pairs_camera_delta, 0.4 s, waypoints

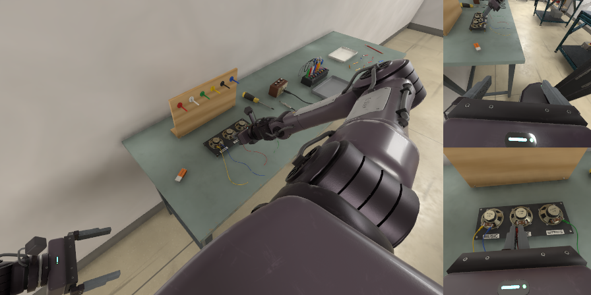R 67 -53 898, -48 6 88, 73 -52 44, 5. L -286 268 518, 73 6 68, 51 63 -59, 110. Camera 712, 0 -65 -76

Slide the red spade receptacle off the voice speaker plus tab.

R: position x=-30 y=-66 z=-84 rotation rx=-11.0 ry=+2.8 rz=+22.6 grip=-4 | L: position x=+0 y=+0 z=+0 rotation rx=+0.1 ry=+0.0 rz=+0.0
